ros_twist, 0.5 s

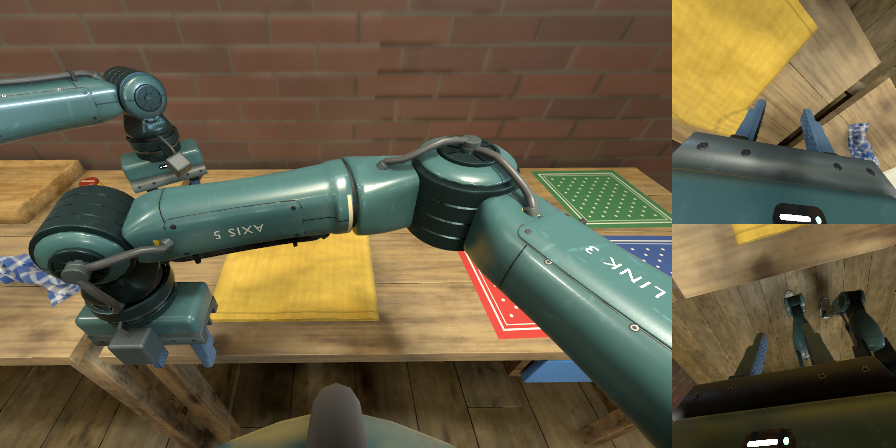R 282 190 969, 0 1 -100, 2 -100 -1, 50. L 541 277 990, 0 0 -100, -51 86 0, 50. Base. Head 0 42. Camera 112 0 1342, 74 0 -67, 0 -100 0

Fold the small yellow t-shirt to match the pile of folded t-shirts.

right_twist: {linear: {x: 0.000, y: 0.000, z: 0.000}, angular: {x: 0.00, y: 0.00, z: 0.00}}
right_gripper: {position: 0.050}
left_twist: {linear: {x: 0.000, y: 0.000, z: 0.000}, angular: {x: 0.00, y: 0.00, z: 0.00}}
left_gripper: {position: 0.050}
cmd_vel: {linear: {x: 0.245, y: 0.102}, angular: {z: 0.000}}
head: {pan: 0.00, tilt: 0.00}
